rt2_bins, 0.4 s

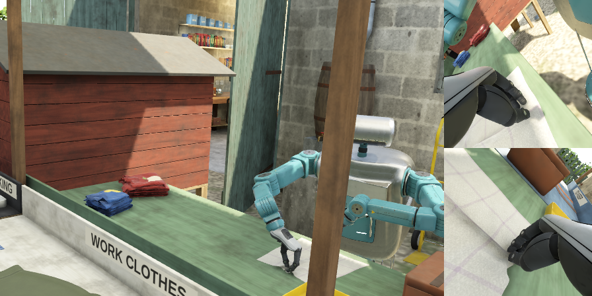R 647 -31 15, 0 0 -100, 11 99 0, 0, tips 16 44 123, 24 53 125, 5 52 124. L 395 7 28, 0 -2 -100, 11 99 -2, 9, tips 15 -35 125, 21 -59 126, 4 -59 125. Base. Camera 1959 607 718, -79 -58 -20, -60 80 6

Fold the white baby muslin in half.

0 128 128 128 128 128 128 255 128 128 128 128 128 128 128 128 128 129 130 126 125 128 128 164 128 136 128 128 121 128 128 121 128 128 128 128
